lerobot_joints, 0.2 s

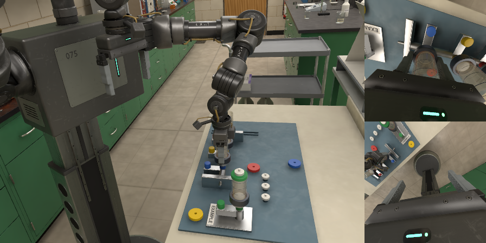R joints 135 8 -86 124 -69 42 -144, 315 -33 494, 0 0 -100, 0 -100 0, 110. L joints 91 40 -127 125 -58 -19 -164, 377 282 112, 0 -1 -100, -45 90 -1, 58. Torso joints 846. Camera 873 -484 738, -58 67 -46, 78 62 -9
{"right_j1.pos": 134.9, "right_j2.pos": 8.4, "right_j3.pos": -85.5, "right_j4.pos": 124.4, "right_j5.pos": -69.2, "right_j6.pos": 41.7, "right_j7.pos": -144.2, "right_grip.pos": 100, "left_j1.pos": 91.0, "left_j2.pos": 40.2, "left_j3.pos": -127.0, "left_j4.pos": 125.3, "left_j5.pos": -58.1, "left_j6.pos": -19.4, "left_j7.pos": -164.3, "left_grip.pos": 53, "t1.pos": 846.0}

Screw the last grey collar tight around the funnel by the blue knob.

{"right_j1.pos": 134.9, "right_j2.pos": 8.4, "right_j3.pos": -85.5, "right_j4.pos": 124.4, "right_j5.pos": -69.2, "right_j6.pos": 41.7, "right_j7.pos": -144.2, "right_grip.pos": 100, "left_j1.pos": 91.0, "left_j2.pos": 40.1, "left_j3.pos": -126.7, "left_j4.pos": 125.7, "left_j5.pos": -58.8, "left_j6.pos": -19.9, "left_j7.pos": -157.7, "left_grip.pos": 62, "t1.pos": 846.2}
